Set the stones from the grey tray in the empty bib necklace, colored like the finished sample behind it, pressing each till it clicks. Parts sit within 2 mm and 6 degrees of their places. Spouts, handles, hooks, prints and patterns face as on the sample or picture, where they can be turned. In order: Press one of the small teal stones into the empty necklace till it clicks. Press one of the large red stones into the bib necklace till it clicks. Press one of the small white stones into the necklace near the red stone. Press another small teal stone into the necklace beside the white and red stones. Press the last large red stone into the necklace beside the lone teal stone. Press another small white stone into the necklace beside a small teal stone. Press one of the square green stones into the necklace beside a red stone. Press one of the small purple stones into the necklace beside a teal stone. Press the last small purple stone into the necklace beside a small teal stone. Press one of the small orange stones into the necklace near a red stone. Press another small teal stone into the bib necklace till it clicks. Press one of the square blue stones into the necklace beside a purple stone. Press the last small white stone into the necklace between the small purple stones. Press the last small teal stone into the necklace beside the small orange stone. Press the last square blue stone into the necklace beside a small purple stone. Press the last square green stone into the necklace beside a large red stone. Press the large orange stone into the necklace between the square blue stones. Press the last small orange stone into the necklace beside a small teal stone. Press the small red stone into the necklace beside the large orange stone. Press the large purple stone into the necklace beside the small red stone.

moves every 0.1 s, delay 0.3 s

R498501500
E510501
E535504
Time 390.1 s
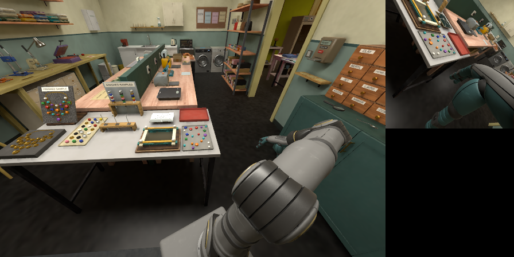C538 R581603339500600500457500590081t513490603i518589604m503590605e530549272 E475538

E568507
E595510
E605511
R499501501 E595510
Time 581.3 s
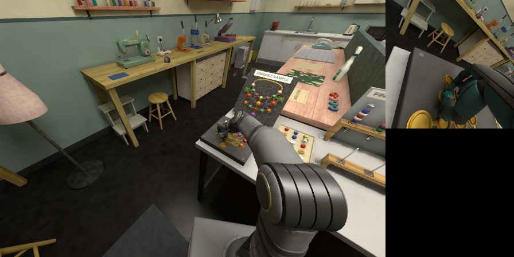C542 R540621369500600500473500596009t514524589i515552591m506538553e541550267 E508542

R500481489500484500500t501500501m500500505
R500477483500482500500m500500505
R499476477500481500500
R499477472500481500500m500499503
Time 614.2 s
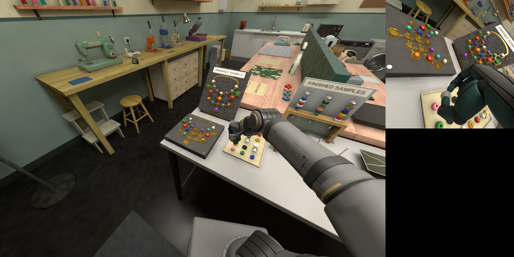C542 R545601345501600500485500599006t514525591i515549592m506538554e556550239 E508542

B503522519
B502514512
B501506506
hold
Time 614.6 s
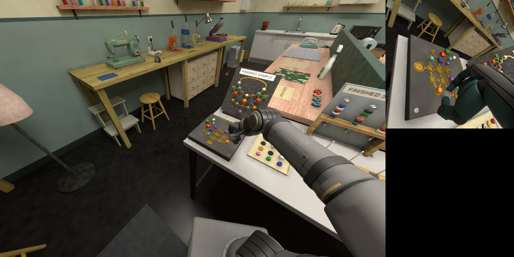C542 R545601345501600500485500599006t514525591i515549592m506538554e559550238 E508542

hold
hold
hold
R501504506
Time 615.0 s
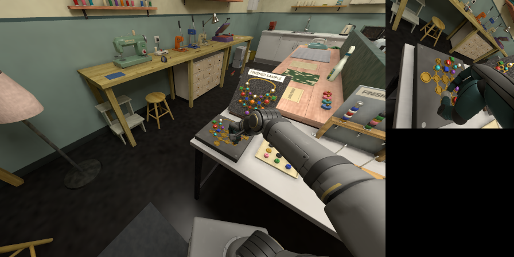C542 R545601345501600500485500599006t514525591i515549592m506538554e558550239 E508542

R503508516
R504512527500499501500
R505514534
R506515539501499500500t501504498
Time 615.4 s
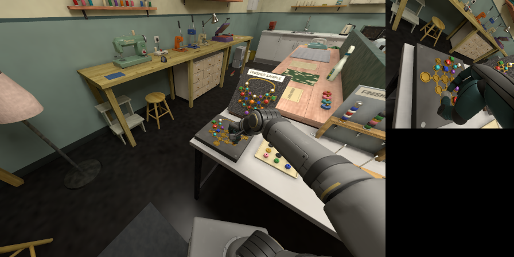C542 R545602348501600500485501599006t514525591i515549592m506538554e557549242 E508542

R506516542t501505498i501495497
R506517542501499500500i501494497m500500499
R506518540501499500500t501507497i501493496
R505518533501499500500t501508496
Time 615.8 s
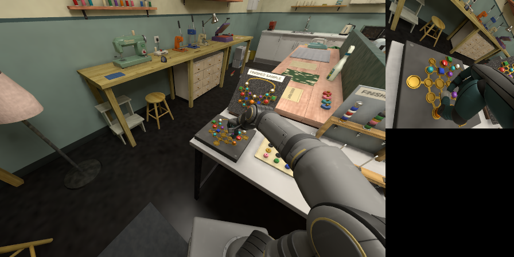C542 R547607361500600499484501599006t515525591i515549592m506538554e547548258 E508542

R504516525501499500500t501509496i502492496
R502513514
R502509507t501506497i501494497
Rt501503498i500496498
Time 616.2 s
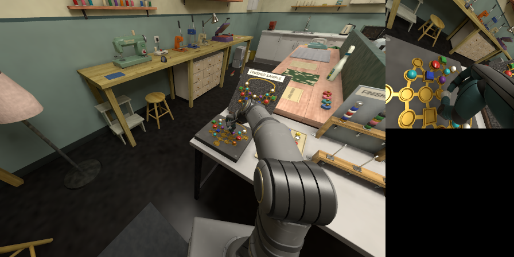C542 R549613376500600500482501598005t515525591i515549592m506538553e539552274 E508542

hold
R500500498m500500501
R500500498500499500500
hold
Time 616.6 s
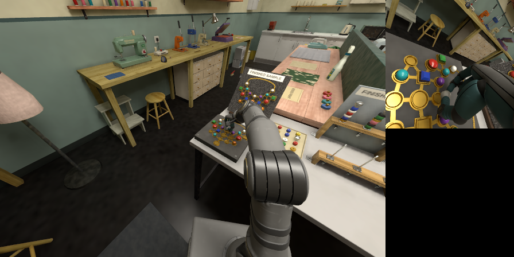C542 R550616379500600500482500598006t515525591i516549592m506538553e538553276 E508542

hold
hold
hold
hold
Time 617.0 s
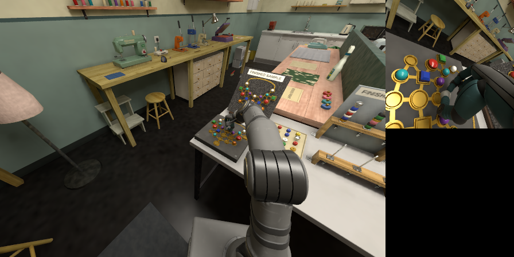C542 R550616379500600500481500598006t515525591i516549592m506538554e538553277 E508542

R500499498
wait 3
R500506497t500505498
R500511497t500508497i501492496
R500512497t500510495i501491494
R500510498t501510495m500500499
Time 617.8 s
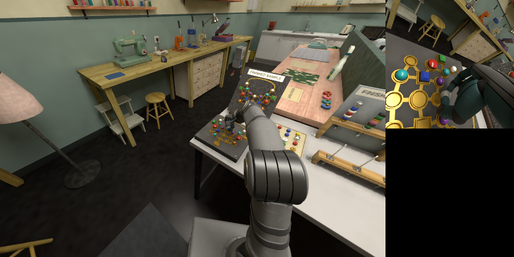C542 R550617379500600500481500598006t515525591i516549592m506538554e538553277 E508542

R500508498t501512495i502489494
R500509498
R500511498t501513494i502488493
R500514498
